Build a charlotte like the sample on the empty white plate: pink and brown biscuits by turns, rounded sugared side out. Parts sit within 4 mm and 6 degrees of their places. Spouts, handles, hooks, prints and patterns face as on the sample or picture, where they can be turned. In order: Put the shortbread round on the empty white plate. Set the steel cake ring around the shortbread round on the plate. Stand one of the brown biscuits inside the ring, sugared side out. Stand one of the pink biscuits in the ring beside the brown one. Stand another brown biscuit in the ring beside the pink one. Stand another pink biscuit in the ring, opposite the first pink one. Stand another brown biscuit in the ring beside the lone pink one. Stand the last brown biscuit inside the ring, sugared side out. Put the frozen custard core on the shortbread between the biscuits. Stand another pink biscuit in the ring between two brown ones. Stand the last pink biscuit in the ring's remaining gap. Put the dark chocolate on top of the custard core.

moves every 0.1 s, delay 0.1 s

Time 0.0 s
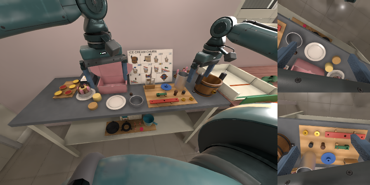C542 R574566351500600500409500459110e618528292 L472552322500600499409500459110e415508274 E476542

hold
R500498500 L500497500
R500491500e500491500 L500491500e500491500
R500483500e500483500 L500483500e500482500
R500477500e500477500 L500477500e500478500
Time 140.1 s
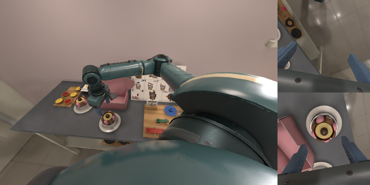C545 R453605324497600501481500402078e526554348 L411552239500600500427500431110e382520174 E457545

R501501500500493498500
hold
hold
R500500500500500500500
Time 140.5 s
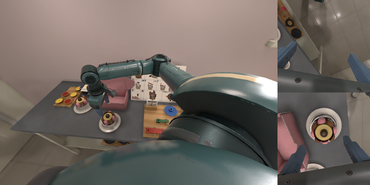C545 R453605324499600500491500400080e524554348 L411552239500600500427500431110e382520174 E457545

hold
hold
hold
hold
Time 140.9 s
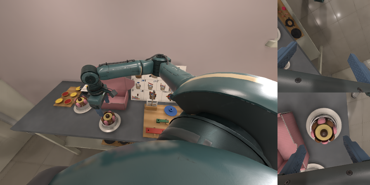C545 R453605324499600500491500400080e524554348 L411552239500600500427500431110e382520174 E457545

hold
hold
hold
hold
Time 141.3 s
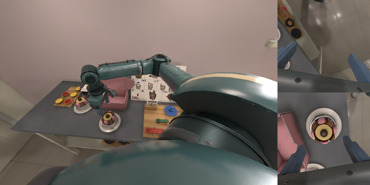C545 R453605324499600500491500400080e524554348 L411552239500600500427500431110e382520174 E457545

done
